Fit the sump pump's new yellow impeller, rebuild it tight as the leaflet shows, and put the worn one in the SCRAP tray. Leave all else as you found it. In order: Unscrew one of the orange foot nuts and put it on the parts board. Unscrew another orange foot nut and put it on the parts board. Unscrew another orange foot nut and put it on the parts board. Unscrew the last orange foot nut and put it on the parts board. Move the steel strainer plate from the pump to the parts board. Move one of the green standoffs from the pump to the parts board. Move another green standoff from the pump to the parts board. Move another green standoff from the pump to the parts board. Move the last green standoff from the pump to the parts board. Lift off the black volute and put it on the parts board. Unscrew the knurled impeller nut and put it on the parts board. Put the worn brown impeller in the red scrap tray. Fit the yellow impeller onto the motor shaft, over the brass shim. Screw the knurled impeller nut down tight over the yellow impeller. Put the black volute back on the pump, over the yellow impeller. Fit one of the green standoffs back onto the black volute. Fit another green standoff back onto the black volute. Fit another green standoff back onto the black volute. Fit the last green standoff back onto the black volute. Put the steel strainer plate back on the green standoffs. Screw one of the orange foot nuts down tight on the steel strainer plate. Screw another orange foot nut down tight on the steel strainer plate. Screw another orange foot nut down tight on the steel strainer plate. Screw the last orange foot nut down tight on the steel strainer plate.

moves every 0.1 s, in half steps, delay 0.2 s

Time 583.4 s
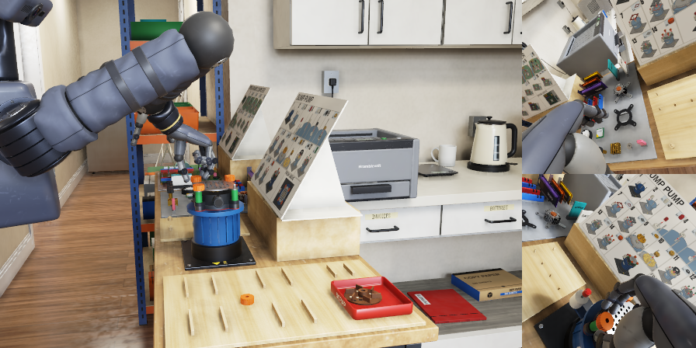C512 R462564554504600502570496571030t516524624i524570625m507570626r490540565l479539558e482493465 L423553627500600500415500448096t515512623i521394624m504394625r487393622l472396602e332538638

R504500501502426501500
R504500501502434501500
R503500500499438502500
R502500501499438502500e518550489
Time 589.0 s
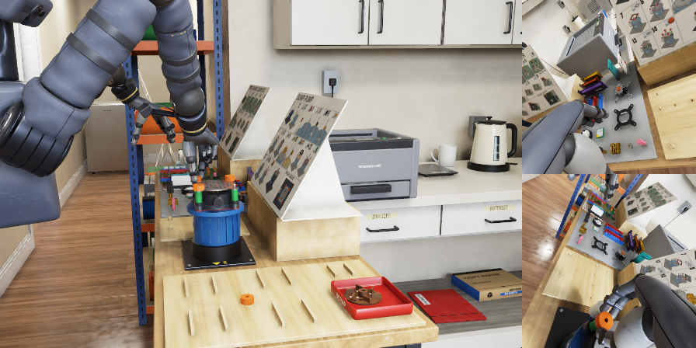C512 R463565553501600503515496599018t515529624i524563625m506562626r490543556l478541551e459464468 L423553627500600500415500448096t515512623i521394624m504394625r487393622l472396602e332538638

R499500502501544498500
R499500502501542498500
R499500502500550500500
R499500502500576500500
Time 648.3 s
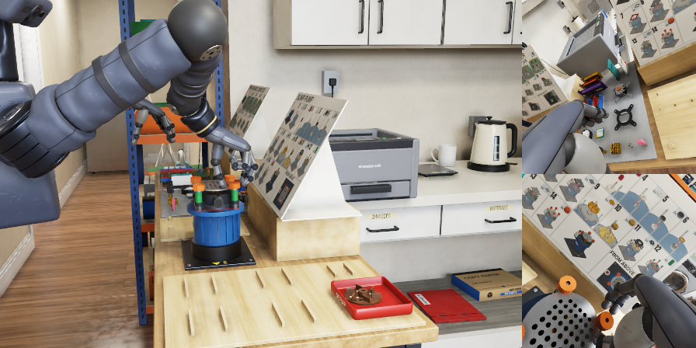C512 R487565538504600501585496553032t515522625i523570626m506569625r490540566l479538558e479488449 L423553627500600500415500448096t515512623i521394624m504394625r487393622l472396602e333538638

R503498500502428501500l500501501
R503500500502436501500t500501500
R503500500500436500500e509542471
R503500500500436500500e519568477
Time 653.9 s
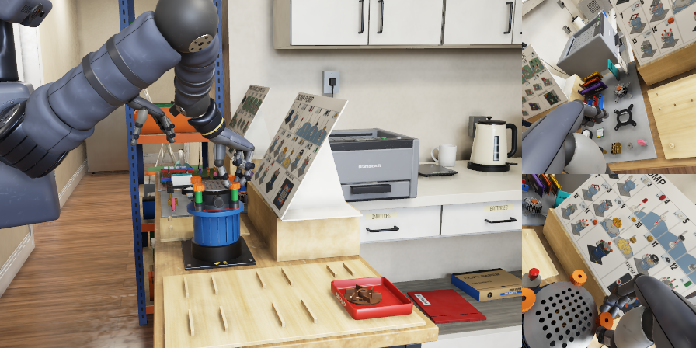C512 R486564538503600503588496547017t518531624i524561625m506565626r490543556l478542550e477484452 L423553627500600500415500448096t515512623i521394624m504394625r487393622l472396602e333538638

R502500494498612499500i499496499e480482614
R501500490497612500500m499489495 L501498496
R499500492499610502500
R499500492499608502500e487514578
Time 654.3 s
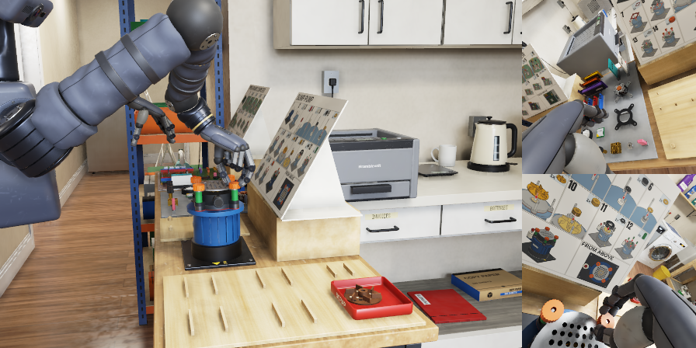C512 R487564538504600500594496466016t517531625i524560625m507565626r490543556l478542550e474482475 L423553627500600500415500448096t515512623i521394624m504394625r487393622l472396602e333538638

R497500495497576500500
R495500496497532500500t502513496m499491496
L497498497
hold
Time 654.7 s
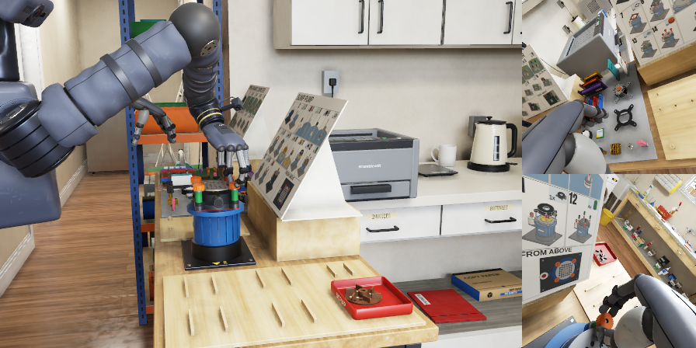C512 R487564538503600497563496422017t515530625i524561626m506565625r490543556l478542550e473485487 L424553627500600500415500448096t515512623i521394624m504394625r487393622l472396602e333538638

Rt504512497m500491497
Rt501505499i499497499m500497499
Rt499500500i500499500m500502501
R498490499t498498500i500500499m500503501
R498474499t499497499i500501499m500504500
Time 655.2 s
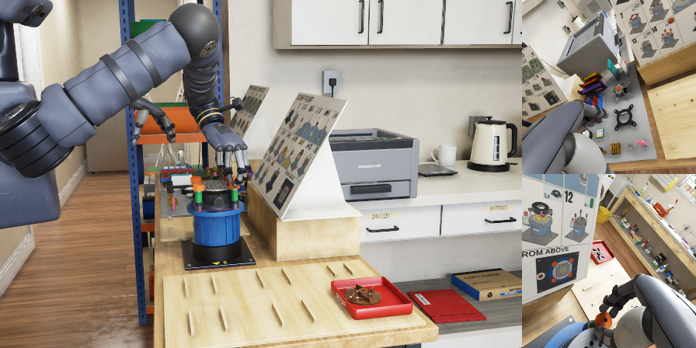C512 R487564538503600497563496422019t516530625i524563626m506564625r490543556l478542550e473485487 L423553627500600500415500448096t515512623i521394624m504394625r487393622l472396602e333538638

R498464499500492500500t499496500i500502500m500505500
R498464499502482501500t500492500i500511500m500509500r500499502l500499501
R490448494502462501500t500490500i499512500m500509500r500498506l501498505
R476426488502440501500m500505500r500499504l500498504
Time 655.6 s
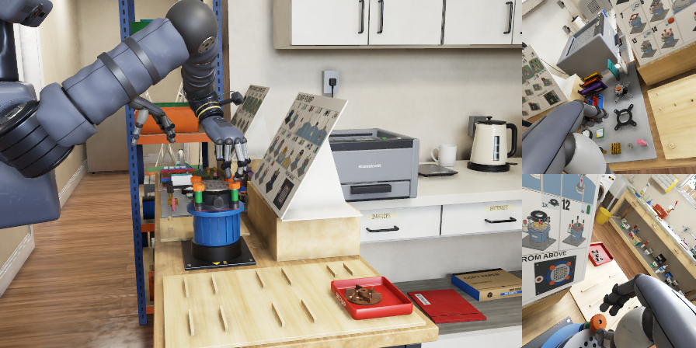C512 R486558537503600497567496426030t514524625i525567626m506571626r490543556l478542551e471481484 L423553627500600500415500448096t515512623i521394624m504394625r487393622l472396602e333538638

R453416476502420501500r500497504l501499506e482452404
R429420463500406503500r500498504e483462381
R424440457500410503500l501500504e490486379
R434464457500424503500m501500500e497506392
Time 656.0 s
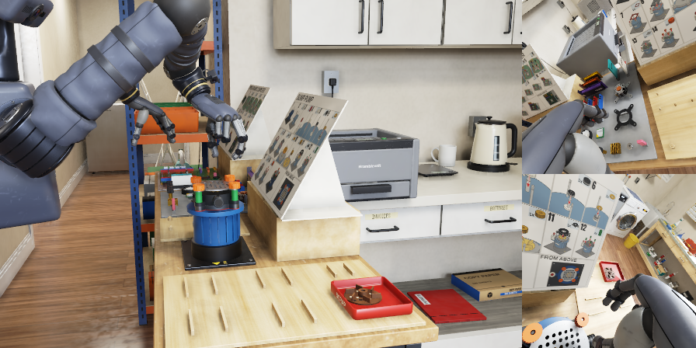C512 R479543534503600499594497466044t515517624i524576625m506576626r490540562l478539557e468472463 L423553627500600500415500448096t515512623i521394624m504394625r487393622l472396602e333538638

R455482467500446503500r500501502
R476494479499468502500t500501500
R489504482499472502500
R496512481500466503500
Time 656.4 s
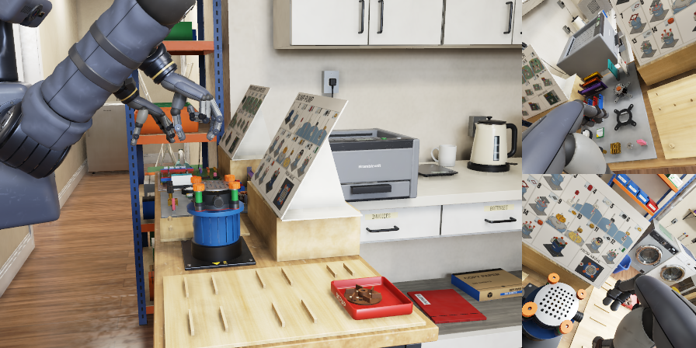C512 R466536526502600501599498516044t515517624i524576625m507576626r490540565l479540559e467474446 L423553627500600500415500448096t515512623i521394624m504394625r487393622l472396602e333538638

R501518480500464503500
R503520487499466502500
R503514497499478502500
R500504503500492500500
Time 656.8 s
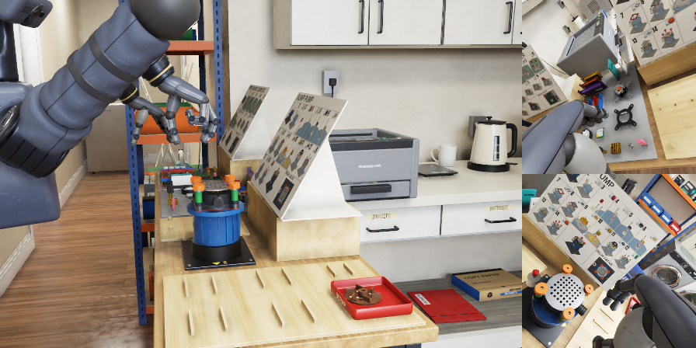C512 R465538522501600500591499541044t515517624i524576625m507576626r490540566l479540560e471483435 L423553627500600500415500448096t515512623i521394624m504394625r487393622l472396602e333538638

R497500503500498500500
hold
hold
hold
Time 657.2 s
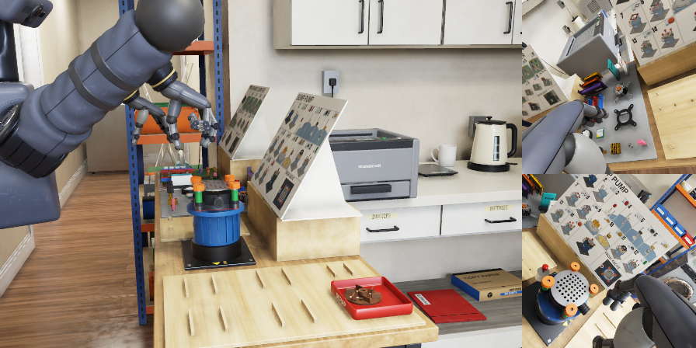C512 R465540522500600500588500547044t515517624i524576625m507576626r490540566l479540560e471484434 L423553627500600500415500448096t515512623i521394624m504394625r487393622l472396602e333538638

hold
hold
hold
hold
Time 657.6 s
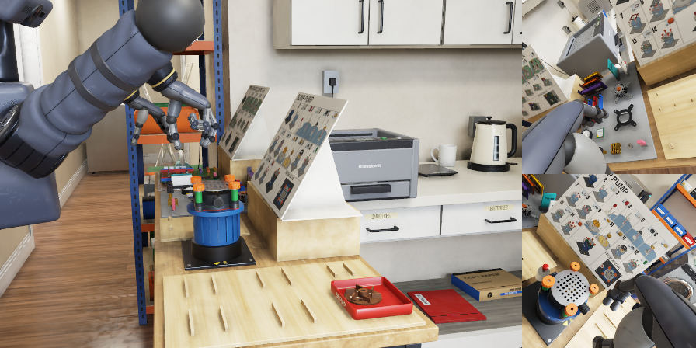C512 R465540522500600500588500547044t515517624i524576625m507576626r490540566l479540560e471484434 L423553627500600500415500448096t515512623i521394624m504394625r487393622l472396602e333538638

hold
hold
hold
hold
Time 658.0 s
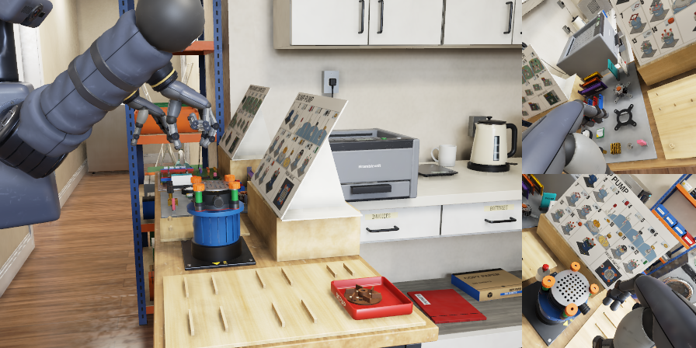C512 R465540522500600500588500547044t515517624i524576625m507576626r490540566l479540560e471484434 L423553627500600500415500448096t515512623i521394624m504394625r487393622l472396602e333538638

hold
hold
hold
hold
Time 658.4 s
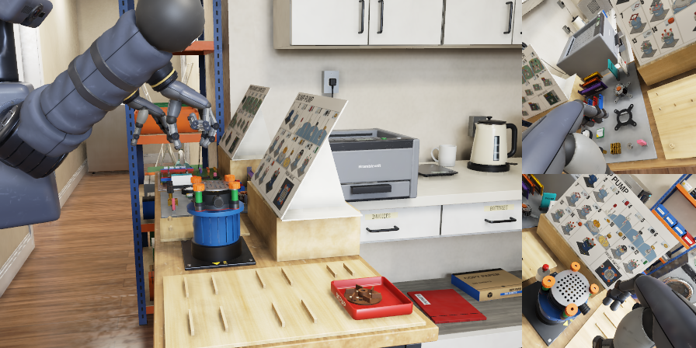C512 R465540522500600500588500547044t515517624i524576625m507576626r490540566l479540560e471484434 L423553627500600500415500448096t515512623i521394624m504394625r487393622l472396602e333538638

done
